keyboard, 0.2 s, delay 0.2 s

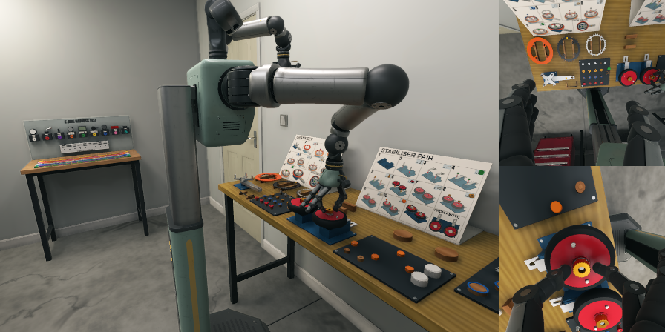R 279 391 903, -5 100 -1, -96 -5 -29, 31, tips 0 -25 144, 23 102 129, 0 24 146, -23 100 131. L 166 -34 1353, 0 100 0, 36 0 -93, 126, tips 0 76 145, 23 -74 147, 0 -74 147, -23 -74 147. Base. Camera 495, -1 24 97, 100 3 0

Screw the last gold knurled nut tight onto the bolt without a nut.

R> a1 f1 q22
